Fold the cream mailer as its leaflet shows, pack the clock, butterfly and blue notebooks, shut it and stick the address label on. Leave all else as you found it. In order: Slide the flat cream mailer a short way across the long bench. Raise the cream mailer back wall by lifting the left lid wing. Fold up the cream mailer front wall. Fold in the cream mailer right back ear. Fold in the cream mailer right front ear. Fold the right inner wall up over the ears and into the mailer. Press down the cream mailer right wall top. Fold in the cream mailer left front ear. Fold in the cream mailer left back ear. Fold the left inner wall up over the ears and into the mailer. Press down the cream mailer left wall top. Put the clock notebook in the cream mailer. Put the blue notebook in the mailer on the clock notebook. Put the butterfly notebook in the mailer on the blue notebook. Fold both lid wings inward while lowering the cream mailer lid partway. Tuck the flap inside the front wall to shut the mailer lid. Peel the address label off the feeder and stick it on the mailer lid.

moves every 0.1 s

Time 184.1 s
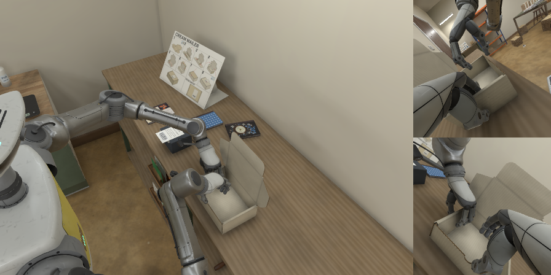C545 R507738418507600505575491566060t512513634i525589635m506589635r489589631e495724318 L507756449508598484451518585019t516463632i525428635m506428635r489428631e410682482

R493496525503498497500e500494519 L524501513501499500500t501479492i498515495m500509497r500503499e528501487
R491499526503499497500 L516503508504499502500t501478492i498516495
R488501527503499498500 L507506502508499504500t501477491r500503499
R484505529 L501509498511500506500t502476490i498517495m499509497
R483507529 L501511498511500506500t502474489r500502500
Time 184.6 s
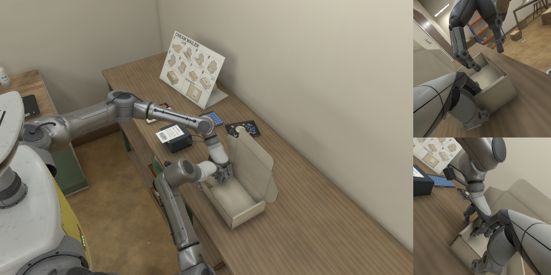C545 R501738433511599509573486567060t512513634i525589635m506589635r489589631e492722330 L514756453504600493449508586019t516464633i525429635m507429634r489429630e420679479

R489506519 L501512499508500504500t503473489i498518494m500509497r500502500
R497503507 Lt503471488m500509498r500502500
Lt503470487i498518494r500503500
L499511501t503470487
Lt503469487r500503499
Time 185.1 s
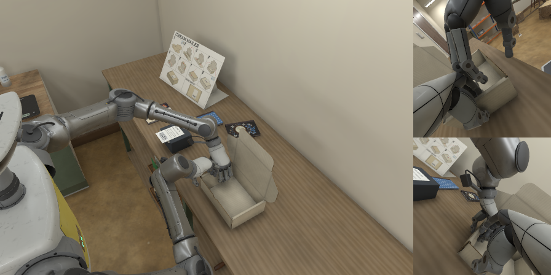C545 R498739438511599509573486567060t512513634i525589635m506589635r489589631e490722334 L514756452501600499449502586019t516465633i524430634m506430634r489430631e422678478

Lt503469487r500504499
Lt503469487
R502500499 Lt503469487
R503500499 Lt503469487
Lt503469487
Lt503469487
Rm500501501 Lt503469487
Lt503469487
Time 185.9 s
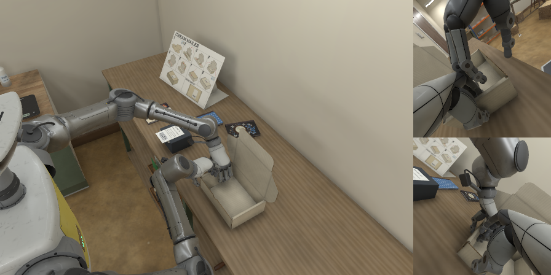C545 R499739438511599510573486567060t512513634i525589635m507588636r489589631e490722334 L514756452501600499449501586019t516465633i524430634m506430634r489431631e422678478

L499510502499500500500t503469487
Rm499501500 L498507502493500496500t503469487
L498503503488500493500t503469487
L497499503486499492500t503470487i499518494
L498497502489499493500t503472488m500509497
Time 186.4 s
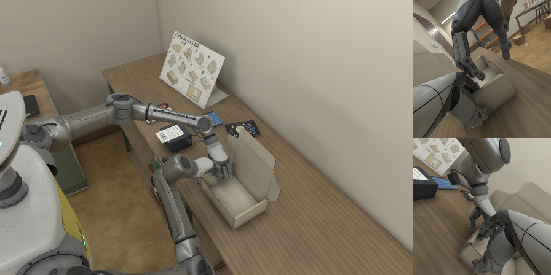C545 R500740438511599509573486567060t512513634i525589635m506589636r489589631e490722334 L514756453510598482450520584012t517459632i525432635m506431634r489431631e417683479

R499499498 L498496499494500495500t502474489i498520493m500511496r500505499
Lt502477490r500505499
Lt501481492i498517494r500502500
L500500498503500502500t500480491i498518493r500502500
L501504498508500505500t500480491m499508498e512489498
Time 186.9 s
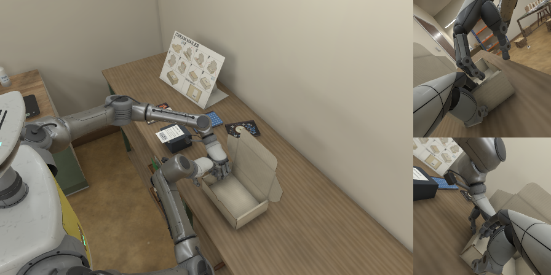C545 R499739438511599509573486567060t512513634i525589635m506589636r489589631e490722334 L514756453511598482450521584004t518455631i524435634m507435633r489435631e416685479

L501507496513500508500t500479491i498519493r500503499
L501507496515500509500t500478490
Rm501500499 L500509496512500507500t500478490m500508497
L499510498507500504500t500477490m500507497
Lt502475489i498516494
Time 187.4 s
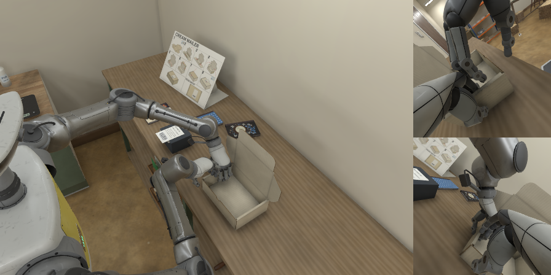C545 R499739438511599509573486567060t512513634i525589635m507588635r489589631e490722334 L514756453501600500449501586003t518456631i524437634m506437633r489436630e422677478

Lt502475488
Lt502475488
R502503498500499500500m500501501 Lt502475488
R504509496500496500500 Lt502475489
R505514495500495500500e507501488 Lt502476489
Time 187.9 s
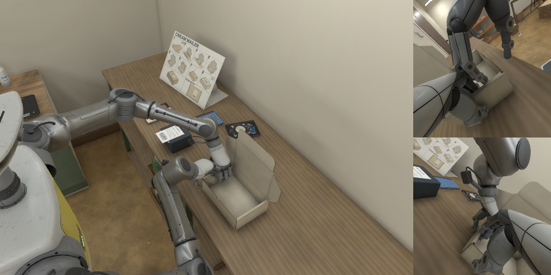C545 R500742437511599510570486570060t512513634i525589635m507588636r489589631e490723332 L514757453501600500449501586003t518456631i524436634m506436633r489436630e422677478

R504515495 Lt502476489
R503514497 L498509499t501486494i499509497m500504499
R503517497 Lt500499500i500501500m500501500r500501500
R504518498 L499508499t500501500i500499500m500500499r500499500
R504518498i500498502m499501500 L499505499m500499500
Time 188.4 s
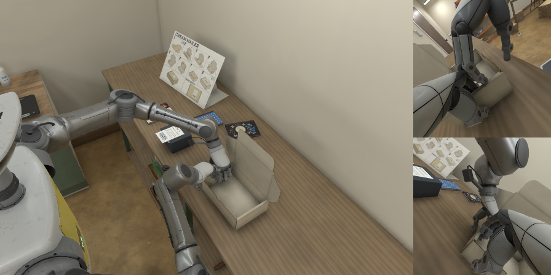C545 R500743437513598514568481570060t512513634i525590634m507588636r489589631e491724328 L514758452500600500449500586007t517458632i524435635m507435633r489436630e423678478

L500500500t500500499i500499500r500498500
Ri500498502 L500497500m500499500r500498500
R503515498 L500496500t500502500i500497500m500496500r500497500
R503510498m499502499 L500495500t500503500
R503502498 Lm500498500
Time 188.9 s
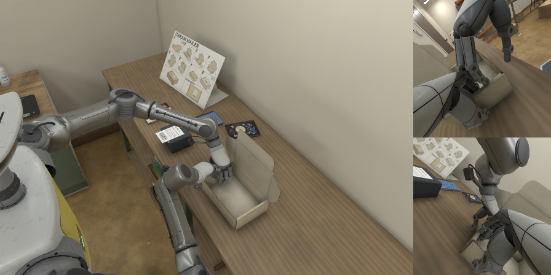C545 R500743437513598514568481570060t512513634i525589635m506589635r489589631e491724328 L514756453499600500449500586013t517461631i524431635m507431634r489432630e422677478

R502491499i499498501 L500497499t499505501r500498500
R501486499i499498501 Lt499506502m500499501r500498501
R500488499i500499500 Lt499506502i501499500r500498501
R499494498i500501499 Lm500499501r500498501
R499497498m500503501 Lt499503501
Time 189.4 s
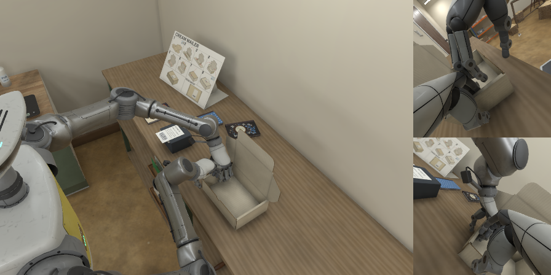C545 R500740437510599510569485571059t512513634i525588636m506587635r489589631e492722331 L514756453499600500449500586021t516468634i525430635m507430635r489429631e422677479

Li500499501
R506495491e508496494 L499497499t499505500i500496500m500496500r500496500
R518487474 L499491499t499507500i500493500m500493500r500493500
R525483458500499500500t500497500i500503500m500506500r500503500 L499481499t498509500i500491500m500490500r500491500
R521487451499496501500t499494500i500507500m500507500r500507500 L500471498i500493500e499484505
